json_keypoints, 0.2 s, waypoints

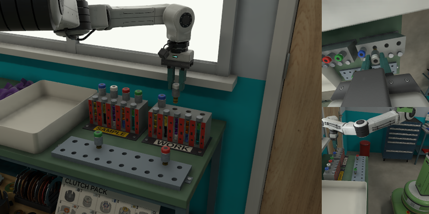R 901 -76 989, -1 0 -100, -1 -100 0, 27. Base. Camera -131 -412 1434, 84 32 -44, 36 -93 2
{"arm": {"points": [901.3, -75.3, 1108.8, 900.8, -52.1, 988.8, 900.4, -99.0, 988.9]}, "base": [0.0, 0.0, 0.000]}

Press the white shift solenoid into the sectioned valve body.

{"arm": {"points": [900.6, -74.4, 1093.4, 900.7, -56.6, 973.4, 900.4, -92.5, 973.4]}, "base": [0.2, -0.2, 0.000]}
